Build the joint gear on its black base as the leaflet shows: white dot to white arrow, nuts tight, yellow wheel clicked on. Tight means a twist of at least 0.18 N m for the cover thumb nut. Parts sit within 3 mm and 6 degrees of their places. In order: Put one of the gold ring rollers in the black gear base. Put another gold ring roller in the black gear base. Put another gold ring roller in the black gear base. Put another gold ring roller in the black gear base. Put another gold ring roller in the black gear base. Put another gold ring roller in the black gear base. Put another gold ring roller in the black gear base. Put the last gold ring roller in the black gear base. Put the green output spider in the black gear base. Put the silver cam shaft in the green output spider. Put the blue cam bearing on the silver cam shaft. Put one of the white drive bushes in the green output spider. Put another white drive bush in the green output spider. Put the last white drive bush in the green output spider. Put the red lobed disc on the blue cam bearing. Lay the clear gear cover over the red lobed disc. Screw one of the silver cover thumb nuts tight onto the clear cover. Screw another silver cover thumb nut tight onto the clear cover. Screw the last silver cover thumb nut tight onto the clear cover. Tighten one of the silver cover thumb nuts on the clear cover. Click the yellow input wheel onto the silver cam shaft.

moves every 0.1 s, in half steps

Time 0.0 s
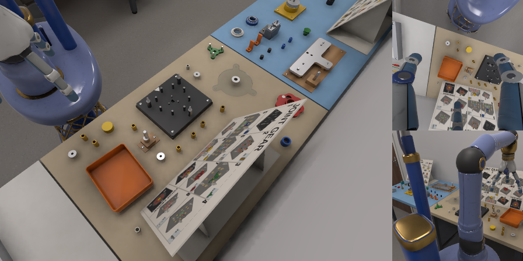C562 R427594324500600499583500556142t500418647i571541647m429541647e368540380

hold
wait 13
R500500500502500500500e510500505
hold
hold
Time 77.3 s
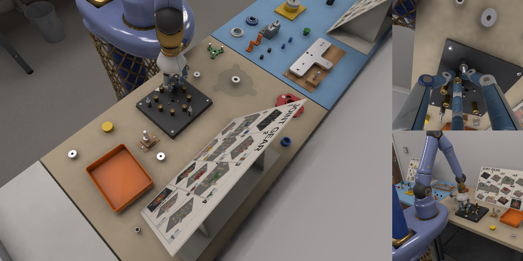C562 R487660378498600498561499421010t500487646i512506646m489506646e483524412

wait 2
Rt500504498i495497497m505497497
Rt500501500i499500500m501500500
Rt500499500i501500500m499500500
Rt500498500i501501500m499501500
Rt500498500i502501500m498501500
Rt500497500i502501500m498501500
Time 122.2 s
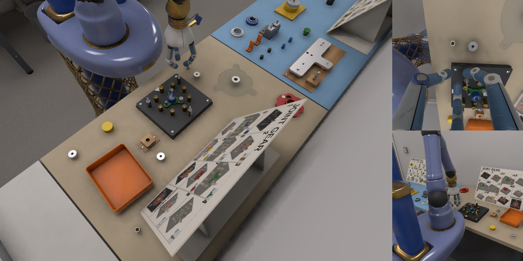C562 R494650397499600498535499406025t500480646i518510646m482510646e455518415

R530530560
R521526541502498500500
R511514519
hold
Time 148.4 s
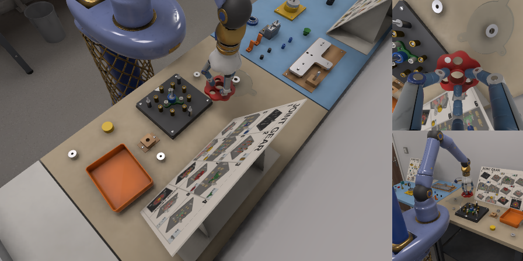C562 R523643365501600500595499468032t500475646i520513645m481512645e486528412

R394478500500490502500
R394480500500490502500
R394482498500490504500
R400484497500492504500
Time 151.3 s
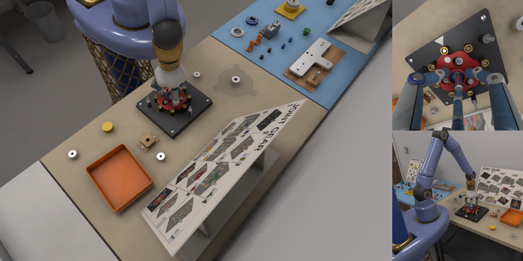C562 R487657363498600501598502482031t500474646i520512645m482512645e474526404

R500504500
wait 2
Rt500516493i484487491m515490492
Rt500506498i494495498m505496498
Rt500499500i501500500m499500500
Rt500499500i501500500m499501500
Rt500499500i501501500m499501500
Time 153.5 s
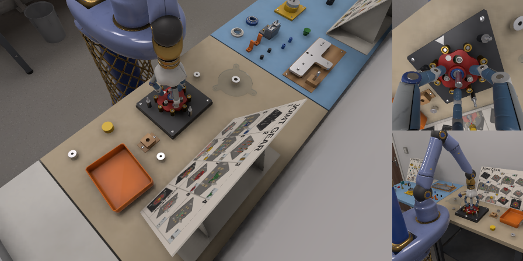C562 R487654363498600501598502482056t500466646i530517647m467519648e473525407

R529444512m503498499
R556456526m503498499
R583474538
R595492545i499500500
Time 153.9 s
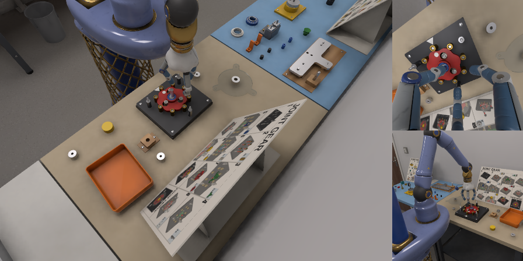C562 R498644368498600501598502481054t500466646i530517647m469517647e473521415

R599502545500502498500
R600508547
R600512547
R597518545500500498500
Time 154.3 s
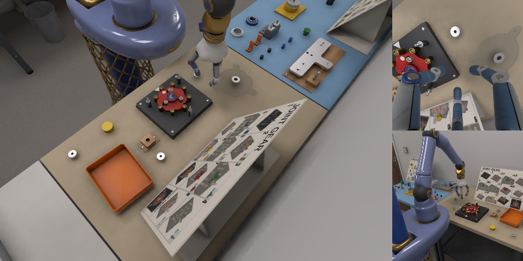C562 R517645377498600501598502481053t500466646i529517647m470517647e482524418

R595522545
R589526542
R581528536
R560528528500500496500
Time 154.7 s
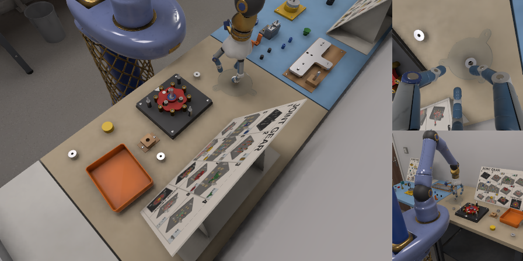C562 R539651388499600501598502480053t500466646i529517647m470517647e494530420

R537526517
R519516509
hold
hold
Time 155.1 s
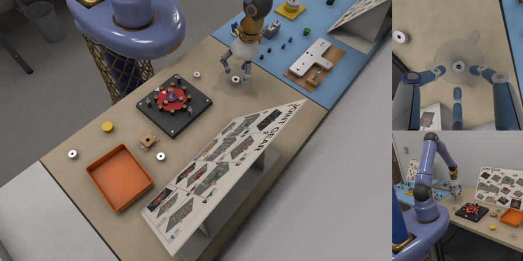C562 R544655390500600501598500480053t500466646i529517647m470517647e498533420

hold
R500514504t500504500i497498500m504498500
R503530508498500500500t500505499i493496498m508496498
R503540508t500501500i499499500m502499500
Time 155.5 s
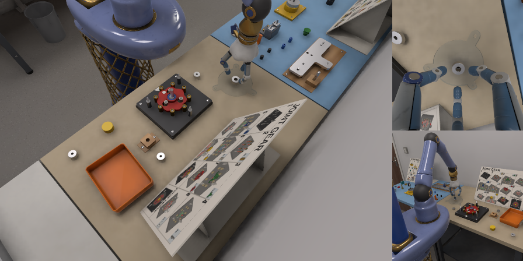C562 R544658391500600500598500480046t500469646i527516646m473515647e499534419

R502538504t500503499i496497499m505497498
R500534502t500510497i488493496m512493495
R500528500t500501500i498499500m502499500
R498516500t500497502i504502502m496503502
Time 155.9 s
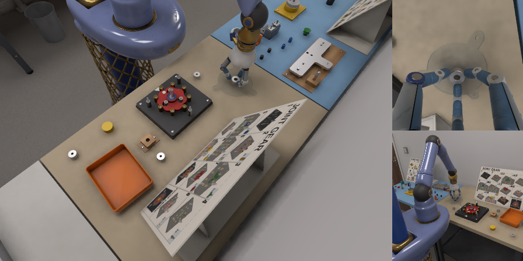C562 R545665392500600500598500480030t500475644i519511644m481511644e503538418

R498506500i508504503m492505503
Rt500498501i504502501
Rm498501500
Rt500503500i498499500m502499500
Rt500505500i496498500m507496500
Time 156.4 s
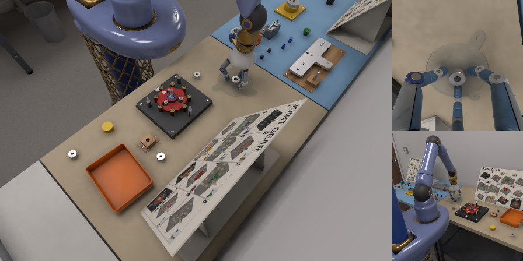C562 R545666392500600500598500480042t500471647i525514646m475515646e504538418

Rt500505500m508495500
Rt500505500i496498500m504498500
Rt500505500i496498500m503498500
Ri496498500
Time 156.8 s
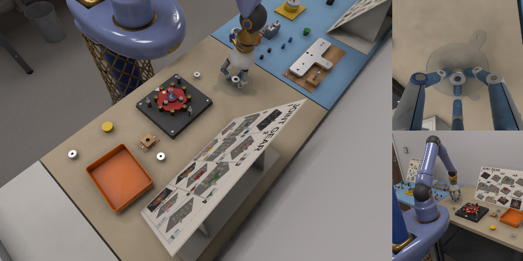C562 R545666392500600500598500480030t500477647i520512646m480511646e504538418

Rt500507497i492495496m509495496
Rt500514493i483490491m519489490
Rt500515492i482489489m520489488
R500496500t500510495i488492493m514492493
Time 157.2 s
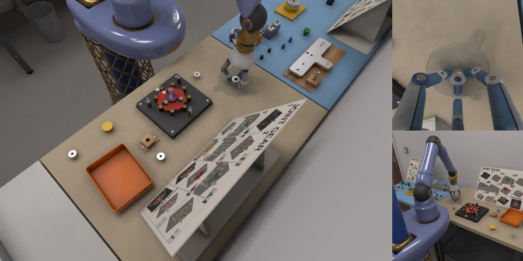C562 R545666392500600500598500480026t500479646i519511646m483511646e504538418

R496478498500502500500t500510495i487493493
R488458495t500512495i484492492m515490492
R467446484t500513494m516490491
R446442474500502500500t500514493i482491490m517489490
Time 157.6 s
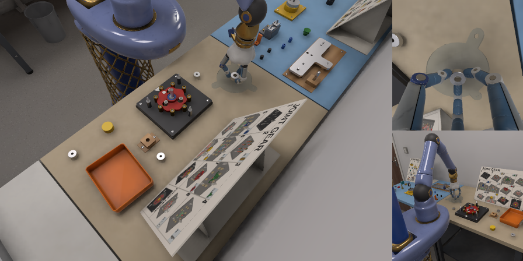C562 R543661391500600500598500480026t500479646i519510645m483510645e498534419

R429444465t500516492i479490488m520487488
R419450462500504500500t500518491i477488486m522486486
R413458460t500519491i476487486m523485485
R411462458500504502500
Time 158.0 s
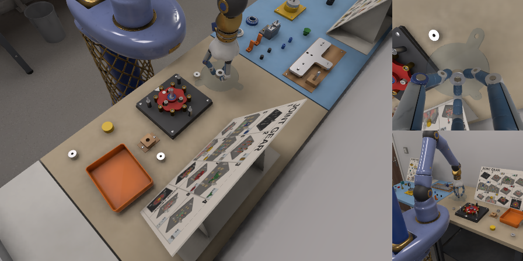C562 R525648382501600499597499477025t500479645i518510645m483510645e484525418

R411466456500504502500
R411468456500506502500
R407472457
R409476456500504502500
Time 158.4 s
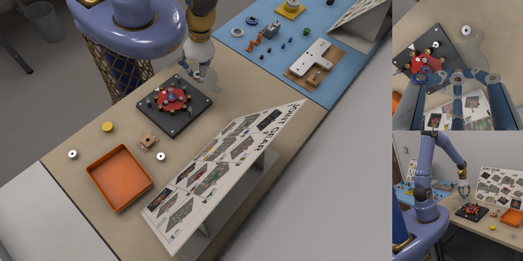C562 R505642373501600499597499474025t500479645i518510645m483510645e472520419

R415482458
R423490463500502502500
R440500472500502502500
R458506479
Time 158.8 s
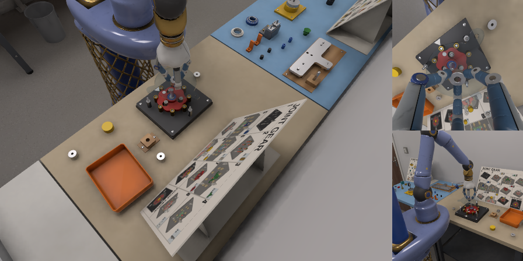C562 R489640365500600500596500472025t500479645i518510645m483510645e466519417

R479510489
R494508496e510504495
R500504500e510502499
Re504502500
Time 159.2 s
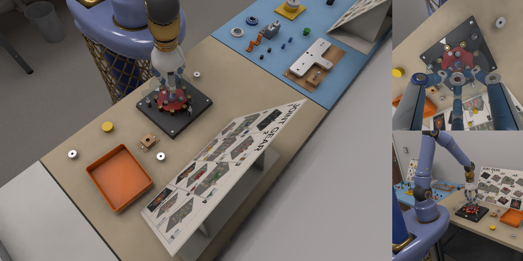C562 R487641364500600500596500472025t500479645i518510645m483510645e467520416

hold
hold
R500504500500506500500
R502508502498510500500
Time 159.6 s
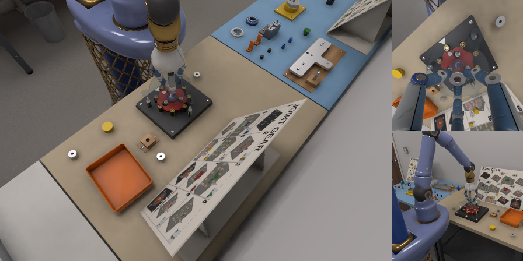C562 R487642364500600500596500470025t500479645i518510645m483510645e468520416

R502510502498510500500
R500510502498508500500
R500512500
R500512500
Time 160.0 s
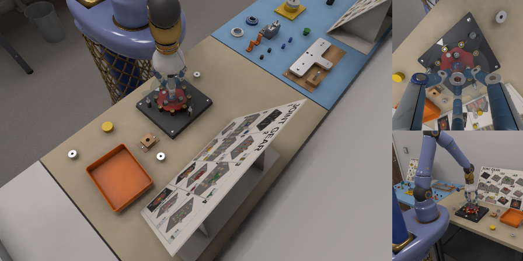C562 R487645364499600498594500465025t500479645i518510645m483510645e469520415

R500514500
R500514500
R500508500
hold
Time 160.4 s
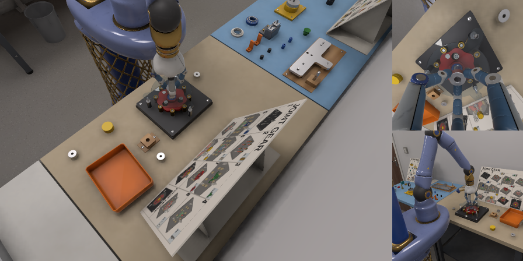C562 R487647364499600498594500465025t500479645i518510645m483510645e470521413

hold
Ri477488487m524485484
R500500500
R500504500
R498510500500498498500
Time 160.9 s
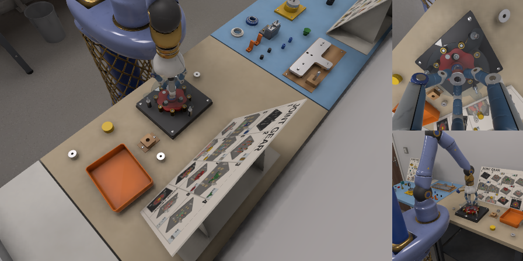C562 R487648364499600498594500465025t500479645i518510645m483510645e470522413

R498516500
R500518500
R502524500
R500530500i477486485m524485484
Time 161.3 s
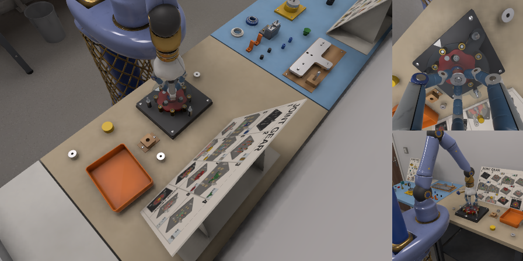C562 R487651364500600499594500466025t500480645i518512645m482511646e472523410

R500520500
Rt500519490i477486486m524486485
hold
hold
Rt500515493i483490490m518490490
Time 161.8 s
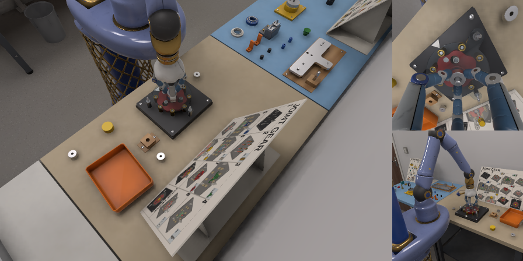C562 R487653364500600498594499466025t500480645i518511645m483510645e472524409

Rt500505498i494496497m506496497
Rt500499500i501500500m499500500
Rt500499500i501500500m499500500
Rt500498500i501501500m499500500
Rt500498500i501501500m499501500
Rt500494500i504503500m494503500
Rt500493500i507504500m492504500
